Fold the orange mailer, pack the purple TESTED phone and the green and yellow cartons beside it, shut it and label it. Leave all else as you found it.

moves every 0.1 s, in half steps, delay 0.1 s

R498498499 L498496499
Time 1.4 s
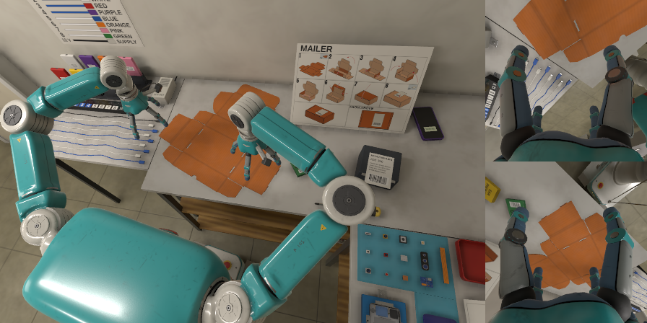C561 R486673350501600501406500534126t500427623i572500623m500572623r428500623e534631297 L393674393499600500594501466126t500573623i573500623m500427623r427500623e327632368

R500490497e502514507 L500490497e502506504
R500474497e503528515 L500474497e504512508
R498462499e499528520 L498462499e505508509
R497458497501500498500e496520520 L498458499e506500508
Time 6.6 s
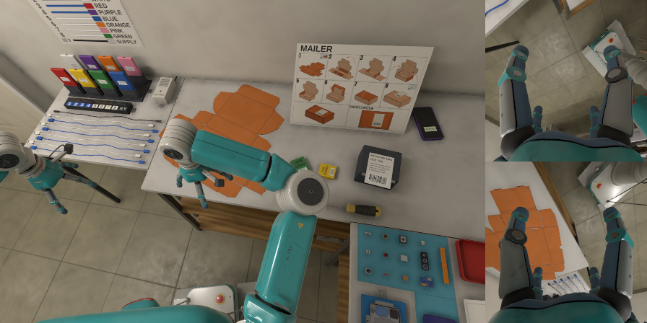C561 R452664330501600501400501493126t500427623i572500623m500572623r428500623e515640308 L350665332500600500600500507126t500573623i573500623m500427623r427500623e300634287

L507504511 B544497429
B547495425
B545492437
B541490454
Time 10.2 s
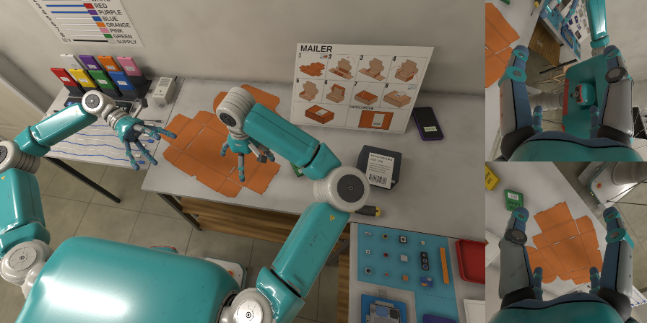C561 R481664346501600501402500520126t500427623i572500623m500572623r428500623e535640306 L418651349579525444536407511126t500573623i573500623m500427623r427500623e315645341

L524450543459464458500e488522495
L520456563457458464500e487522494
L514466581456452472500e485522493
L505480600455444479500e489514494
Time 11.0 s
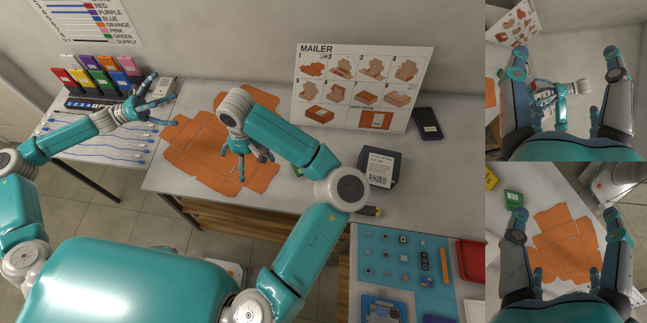C561 R481665346501600500402500520126t500427623i572500623m500572623r428500623e535640306 L422645391596485521474429566126t500573623i573500623m500427623r427500623e310650339

L476546589470448527500e502490501
L469550578472452531500
L462546565474456535500e506482502
L455546551474460538500e506482502
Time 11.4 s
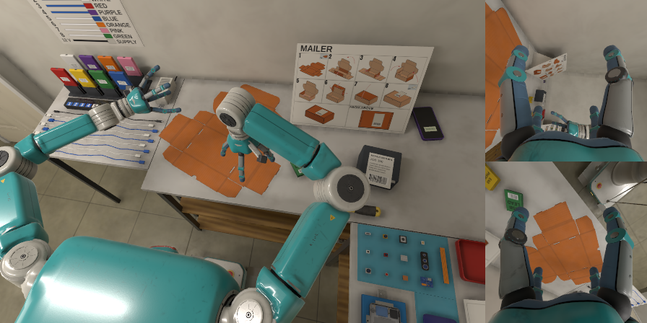C561 R481665346501600501402500520126t500427623i572500623m500572623r428500623e535640306 L415657409582514555465436569126t500573623i573500623m500427623r427500623e311647339

L454546537474464538500e506486502
L450548526474468538500e506486502
L447540514474472538500e506480502
L445540501471476538500e504482501
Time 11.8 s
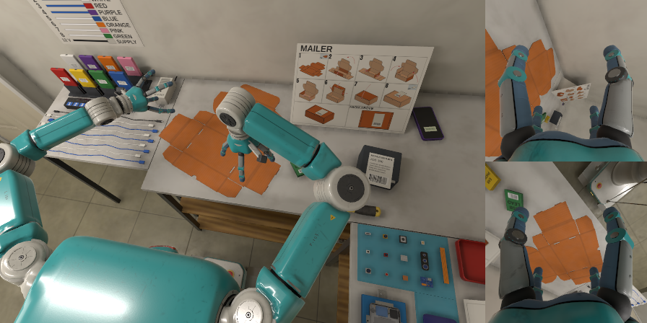C561 R481665346501600501402501520126t500427623i572500623m500572623r428500623e535640306 L403669416559547566466441573126t500573623i573500623m500427623r427500623e312643340

L447536492472480537500e507484501
L449532484474482535500e509482502
L449530476472484534500e509482502
L452522473473488532500e509484502
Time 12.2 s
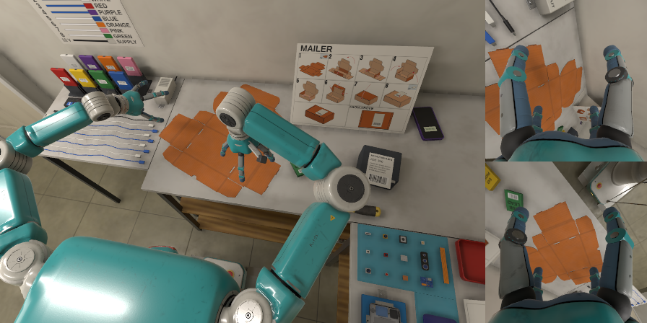C561 R481665346501600501402500520126t500427623i572500623m500572623r428500623e535640306 L391677413534573560470448580126t500573623i573500623m500427623r427500623e314639340

L455516470474490528500e503490500
L457512467476492527500e504492501
L461506468477494525500
L467504468479496522500
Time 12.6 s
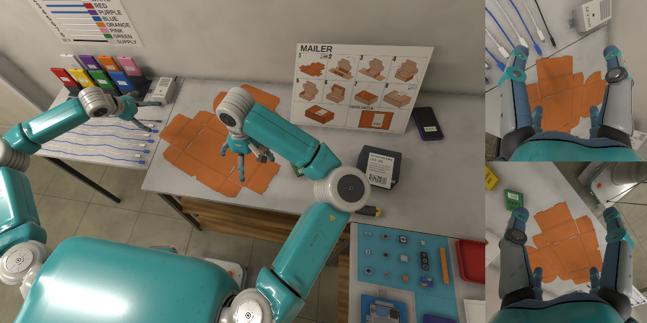C561 R481665346501600501402500520126t500427623i572500623m500572623r428500623e535640306 L381681406514588546475458587126t500573623i573500623m500427623r427500623e314637340

L470502470482496519500
L473498473483496517500
L478496477486498514500
L482496480488500511500
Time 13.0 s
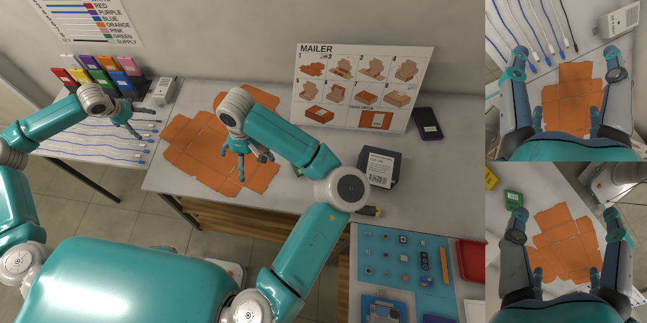C561 R481665346501600501402500520126t500427623i572500623m500572623r428500623e535640306 L375682400502594535477467592126t500573623i573500623m500427623r427500623e315635340

L486496486492500509500
L492496488495498506500
L496498492
hold
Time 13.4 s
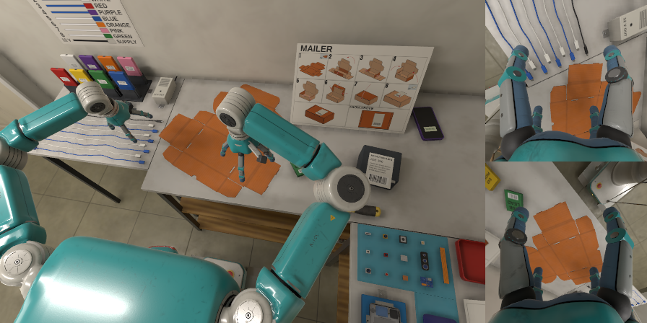C561 R481665346501600501402500520126t500427623i572500623m500572623r428500623e535640306 L373682397497595531478470593126t500573623i573500623m500427623r427500623e315634340

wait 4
L500494497
hold
hold
hold
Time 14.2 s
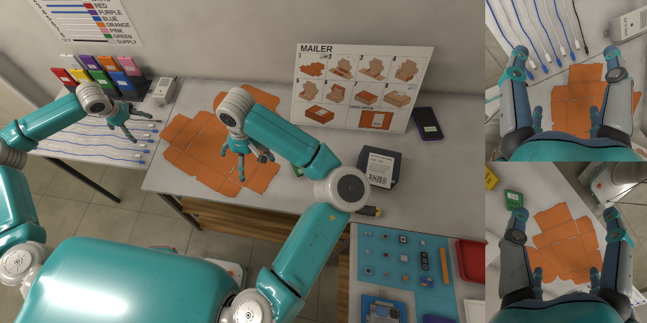C561 R481665346501600501402500520126t500427623i572500623m500572623r428500623e535640306 L373681397497595531478470593126t500573623i573500623m500427623r427500623e315634340

R504508501501510498500e505496497 L505504507
R509520502500520497500e509486489 L512510517
R515530504499528494500e510480488 L516514521
R516538506499534494500e509474486 L516514521
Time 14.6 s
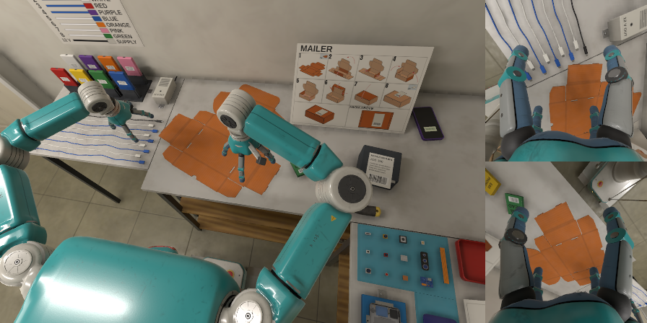C561 R482668346502600500404502529126t500427623i572500623m500572623r428500623e536637304 L375683400497595530478470593126t500573623i573500623m500427623r427500623e318636342

R516540506499536494500e506478489 L518516525
R518540507499536494500 L521522531
R516538508502536494500 L525522536500502500500
R518542507501538493500 L525526536
